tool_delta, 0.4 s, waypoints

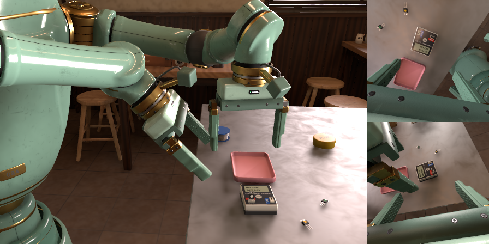R 36 290 559, 67 74 0, -9 8 -99, 110. L 116 283 593, -1 100 2, -99 0 -12, 110. Camera 400, 0 38 93, 100 0 0

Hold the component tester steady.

R495495546502517486500 L540500529500501515500
